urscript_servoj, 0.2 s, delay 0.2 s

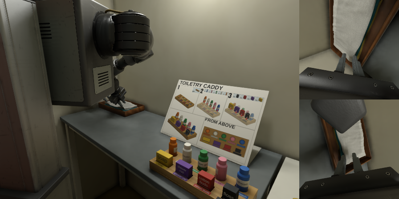R joints 86 -5 -118 74 -60 -38 -72, 651 -12 877, 66 -7 -75, 66 -44 61, 20. L joints 84 15 -116 69 -33 -27 23, 747 138 877, 66 -7 -75, -65 44 -62, 20. Torso joints 776. Camera -442 -410 1219, 95 18 -27, 19 -98 -1
servoj([1.4947, -0.0928, -2.0622, 1.2919, -1.0421, -0.6648, -1.2530]) # right
rq_move(208) # right
servoj([1.4672, 0.2566, -2.0332, 1.2024, -0.5839, -0.4725, 0.4039]) # left
rq_move(208) # left
set_torso([0.776])

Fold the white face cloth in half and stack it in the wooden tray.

servoj([1.5513, -0.0556, -1.9678, 1.3810, -1.1213, -0.5662, -1.2034]) # right
servoj([1.5462, 0.2652, -1.9895, 1.2691, -0.7971, -0.4191, 0.4702]) # left
